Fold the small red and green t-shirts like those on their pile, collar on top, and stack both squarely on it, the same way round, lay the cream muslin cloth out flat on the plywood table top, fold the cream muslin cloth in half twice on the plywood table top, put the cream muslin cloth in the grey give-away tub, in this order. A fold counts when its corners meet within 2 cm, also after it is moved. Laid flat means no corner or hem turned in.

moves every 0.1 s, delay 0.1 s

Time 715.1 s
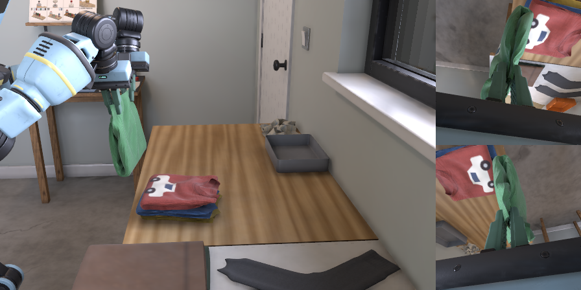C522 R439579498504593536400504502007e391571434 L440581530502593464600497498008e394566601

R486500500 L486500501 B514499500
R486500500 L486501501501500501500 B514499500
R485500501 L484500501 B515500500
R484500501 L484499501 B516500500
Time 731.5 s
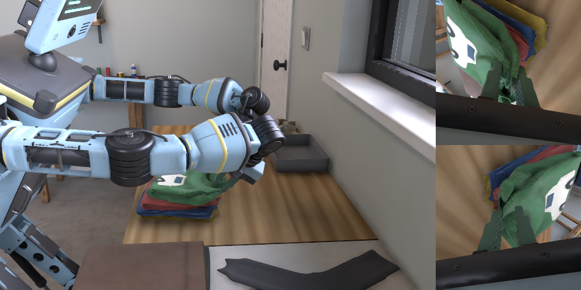C522 R503628495454581537414450502020e457586446 L501630528452581466586551498020e460587584

R511498500500500492500 L513498499499499492500
R512498500500500491500 L513498500499500492500
R511498499500500491500 L513498500500500492500
R510497499500501492500 L511497499500500491500
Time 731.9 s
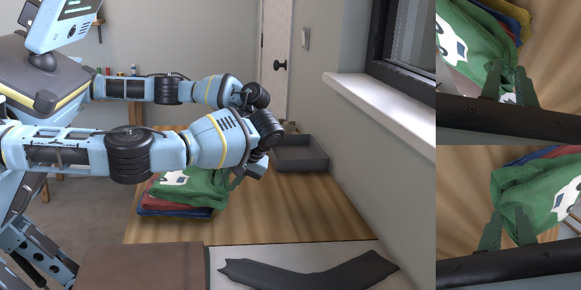C522 R508628495464586537408461502020e457584444 L507629528462586465592539498020e460585585

R507495500500501492500 L508495499500500492500
R504493500500500492500 L506493501500500492500
R503490500499500492500 L504490500500500492500
R502486500500500493500 L503487500500500493500
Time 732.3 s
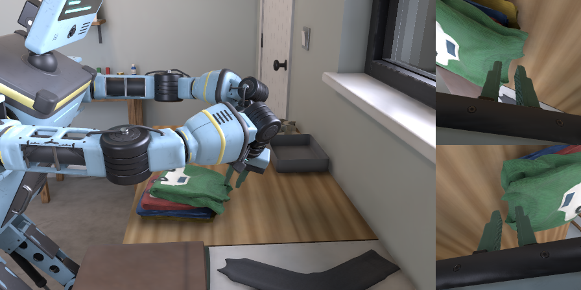C522 R511625495475590537404472502020e456582439 L510626528473590465596528498020e460583589

R501483500500500493500 L503484500500499493500
R502482500500500493500 L502482500500500493500
R501480500500500494500 L502480500500500494500
R501480500500500495500 L501480500500500495500
